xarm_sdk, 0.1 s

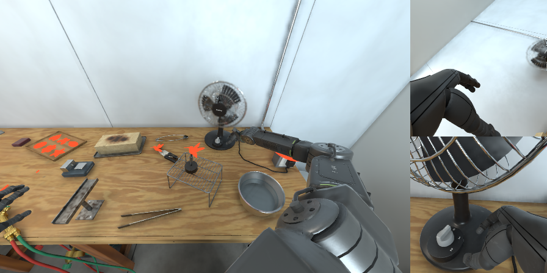R 564 -538 845, 48 38 -79, 62 -79 0, 24, tips 13 13 104, 13 65 105, 5 36 62, -8 34 55, -18 32 50. L 549 238 1012, 69 -65 -32, -3 41 -91, 78, tips 13 6 104, 20 -85 105, 5 -84 106, -8 -34 55, -18 -33 50. Base. Head -36 38. Camera 123 -51 1374, 64 -46 -61, -58 -81 0
right.set_servo_cartesian([564.2, -538.2, 845.3, -179.8, -37.8, 38.0])
right.set_gripper_position(258)
right.move_thumb(12.8, 13.4, 104.4)
right.move_index(12.7, 64.7, 104.9)
right.move_middle(5.3, 36.2, 62.0)
right.move_ring(-8.5, 34.0, 55.4)
right.move_little(-18.3, 32.5, 49.7)
left.set_servo_cartesian([549.3, 238.4, 1012.2, -109.2, 15.4, -138.8])
left.set_gripper_position(822)
left.move_thumb(12.9, 6.1, 104.5)
left.move_index(19.6, -84.5, 105.4)
left.move_middle(5.0, -84.4, 105.6)
left.move_ring(-8.4, -33.6, 55.5)
left.move_little(-17.7, -33.1, 49.9)
base.move(0.0, 0.0, 0.0)
head.move(-35.5, 37.8)

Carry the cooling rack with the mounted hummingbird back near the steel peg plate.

right.set_servo_cartesian([564.7, -539.2, 845.6, -180.0, -38.0, 38.0])
right.set_gripper_position(255)
right.move_thumb(12.5, 12.8, 104.5)
right.move_index(12.7, 64.6, 104.9)
right.move_middle(5.4, 36.2, 62.1)
right.move_little(-18.1, 32.4, 49.6)
left.set_servo_cartesian([549.2, 238.4, 1012.4, -109.2, 15.4, -138.8])
left.set_gripper_position(820)
left.move_thumb(12.9, 5.1, 104.4)
left.move_ring(-8.4, -33.7, 56.0)
left.move_little(-17.4, -33.1, 49.9)
